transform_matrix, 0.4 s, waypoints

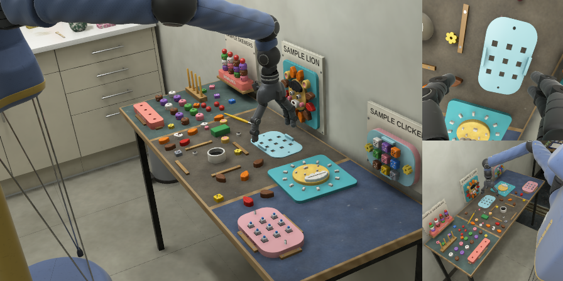R 673 -733 886, -1 0 -100, 99 -14 -1, 142, tips 0 -83 176, 15 82 178, -15 82 178. Base. Camera -620 -1880 1735, 59 67 -45, 71 -70 -11
matrix: 0.143 0.990 -0.011 0.673 0.990 -0.143 0.000 -0.733 -0.001 -0.011 -1.000 0.886; gripper: 0.142; thumb: 0.000 -0.083 0.176; index: 0.015 0.082 0.178; middle: -0.015 0.082 0.178
base: 0.000 0.000 0.000

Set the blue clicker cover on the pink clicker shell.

matrix: 0.292 0.956 -0.003 0.702 0.956 -0.292 0.000 -0.714 -0.001 -0.003 -1.000 0.878
base: 0.000 0.000 -0.001
